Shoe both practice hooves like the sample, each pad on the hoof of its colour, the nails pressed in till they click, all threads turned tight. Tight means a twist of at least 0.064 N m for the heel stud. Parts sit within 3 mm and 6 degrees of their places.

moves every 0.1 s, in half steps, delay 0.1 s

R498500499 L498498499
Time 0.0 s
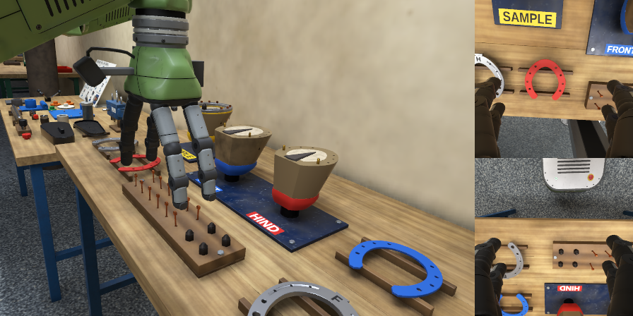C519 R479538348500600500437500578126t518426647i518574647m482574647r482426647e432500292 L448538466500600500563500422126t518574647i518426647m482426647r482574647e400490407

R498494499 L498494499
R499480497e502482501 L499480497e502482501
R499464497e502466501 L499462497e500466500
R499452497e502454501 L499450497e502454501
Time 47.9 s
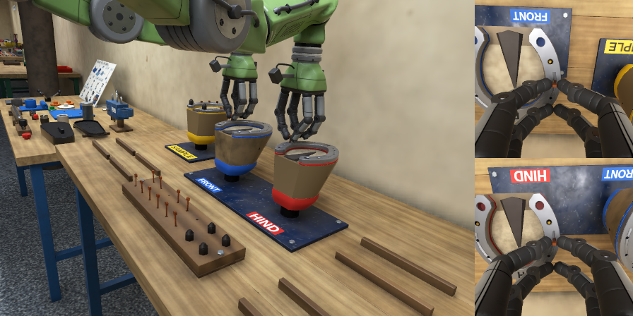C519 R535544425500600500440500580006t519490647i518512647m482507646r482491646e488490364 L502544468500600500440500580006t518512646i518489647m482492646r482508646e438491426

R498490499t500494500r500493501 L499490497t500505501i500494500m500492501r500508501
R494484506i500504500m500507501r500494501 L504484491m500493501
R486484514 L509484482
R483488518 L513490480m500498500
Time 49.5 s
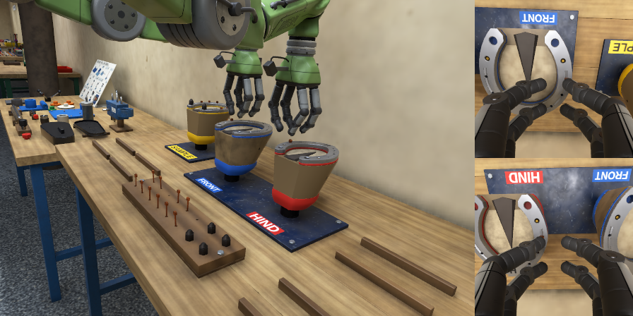C519 R530538427500600500440500580019t518482647i518517647m482517646r482484646e484490362 L503539462500600500440500580019t519518647i518483646m482483646r482516646e435491422

R419498431 L431496413
R424516434 L436516416
R428530439 L440530421
R431538442 L443536423
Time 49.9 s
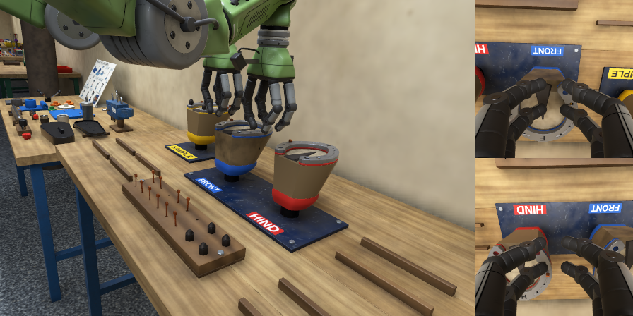C519 R513538412501600501439500580018t518483646i518517647m482517646r482484646e472497347 L489538444501600501440500580018t519517646i518483646m482483646r482516646e420496410

R429542440 L443540423
R426542441e472516462 L440544424e429530462
R426546441 L440546424
R429552440 L442550425
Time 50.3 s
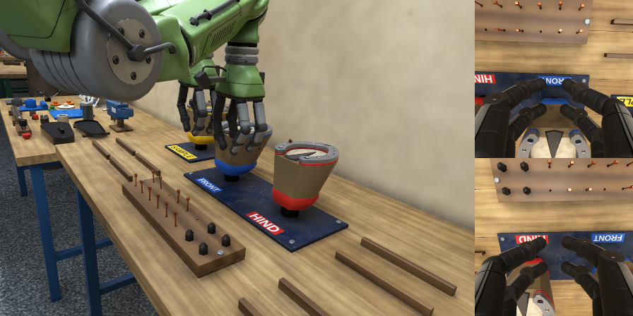C519 R499547401500600500440500580018t518483646i518517647m482517646r482484646e462504333 L477547429500600500440500580018t519517646i518483646m482483646r482516646e404502402

R432556443 L444554429
R440560450 L448562434
R445568453 L454570440
R458566465 L465566455
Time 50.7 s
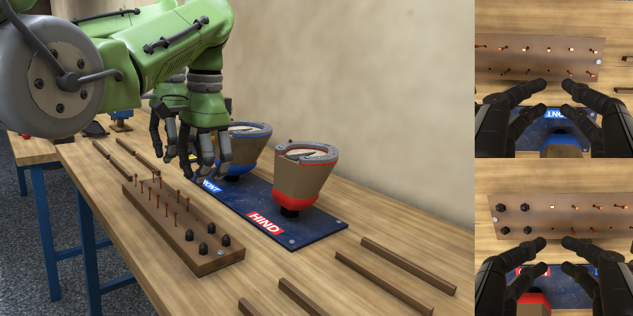C519 R485559389500600500440500580018t518483646i518517647m482517646r482484646e454509317 L466559414500600500440500580018t519517646i518483646m482483646r482516646e390505398

R476554482 L481552475
R492536494 L493536493
R498522499 L498522499
R500512500 L500512500
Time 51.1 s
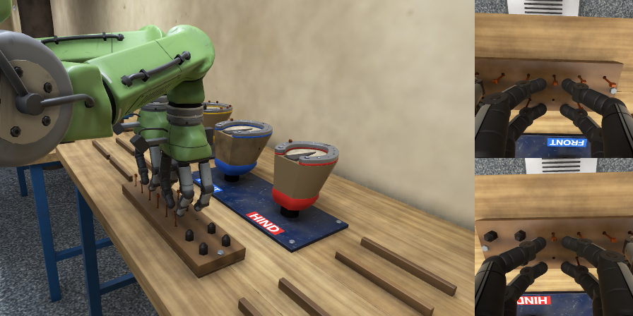C519 R480569385500600500440500580018t518483646i518517647m482517646r482484646e453511314 L462570409500600500440500580018t519517646i518483646m482483646r482516646e386507398

hold
hold
L498500499
hold
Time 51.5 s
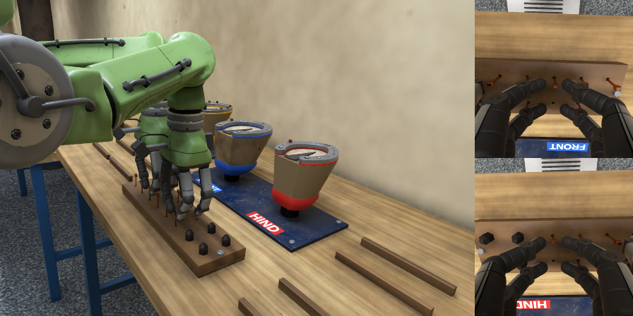C519 R480570386500600500440500580018t518483646i518517647m482517646r482484646e453511314 L462571409500600500440500580018t519517646i518483646m482483646r482516646e386507398

Rt500504500i500495500m500496500r500504500 Lt500496500i500505500m500505500r500496500
R498502499498500499500 L501502503
Rt500504500i500495500m500496500 Lt500496500i500505500r500496500
Rt500504500i500495500m500496500r500504500 Lt500496500i500505500m500505500r500496500
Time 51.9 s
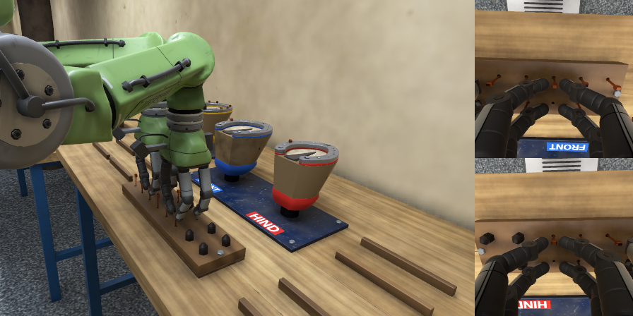C519 R480571385500600499440501580010t518487646i518513647m482513646r482487646e453511314 L463571410500600500440500580010t519513646i518487647m482487646r482513646e387507397

R498500499t500504500i500495500m500496500r500504500 Lt500496500i500505500m500505500r500496500
Rt500504500i500495500m500496500r500504500 Lt500496500i500505500m500505500r500496500
Rt500500501i500499500m500496500r500504500 Lt499500500i500501500m500505500r500496500
Rt500499500m500496500r500504500 Lm500505500r500496500
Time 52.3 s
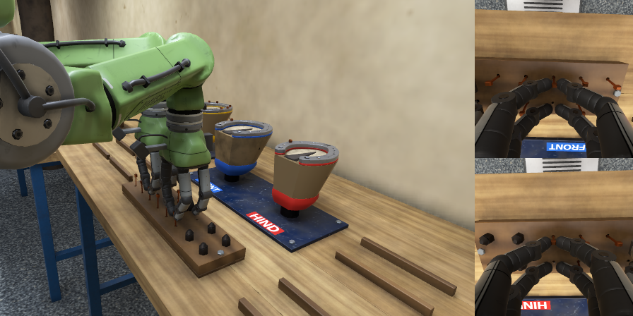C519 R480571385500600499440501580004t518490647i518510647m482509646r482491646e453511314 L463571410500600500440500580004t519510647i518490647m482493647r482509646e387507397

R498496499m500496500r500504500 L500496500t500501500r500496500
R498492499t500504498i500495498m500498499r500502499 L498492499t500495498i500507497m500505497r500495497
R501482498t500509497i500489495m500492496r500507496 L499482497t500490496i500514494m500511494r500489494
R501470498t500512495i500483492m500487493r500513493 L499470497t500487494i500518491m500516491r500485491
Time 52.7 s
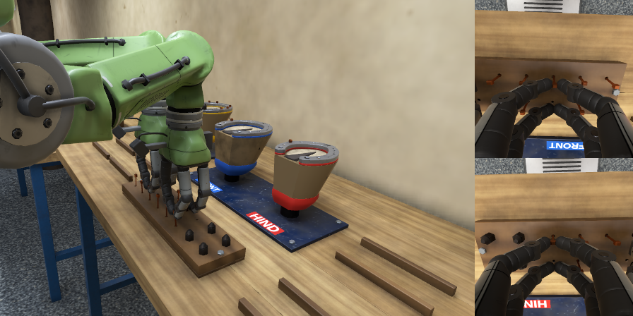C519 R480569385500600499440501580003t518490646i518509647m482506646r482493646e453511314 L463569410500600500440500580002t518510646i518491646m482495646r482507646e387507398

R515450503t500512495i500482492m500486493r500514493 L509452504t500488495i500517492m500515492r500485493
R537430510i500482492m500486493 L526432515r500486493
R558424515i500483492 L546424528t500489495
R574428519 L560426536
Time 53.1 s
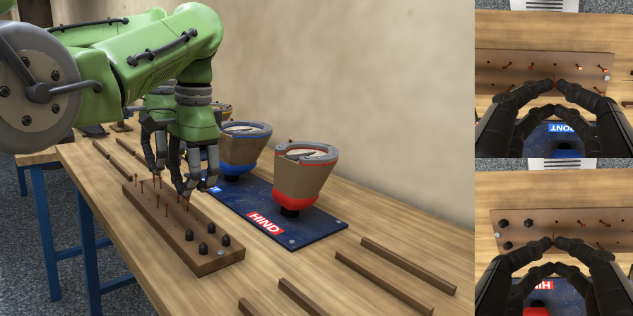C519 R487556387500600500440500580001t518491647i518508646m482505645r482494645e455508319 L468556413500600500440500580001t518509646i518492646m482495646r482506645e393504398

R582436521 L567436540
R587438525 L570440542
R588442523 L572442543
R588444523 L572444543e584476525
